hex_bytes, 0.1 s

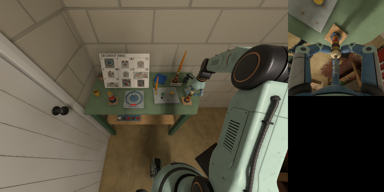R 368 593 448, 0 100 0, 99 0 12, 28, tips 0 -22 132, 19 10 132, -19 10 132. Base. Camera 713, 0 82 58, 100 0 0

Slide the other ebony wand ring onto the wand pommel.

8008007CD800800800CBC8008008008008008007F380B803800800800
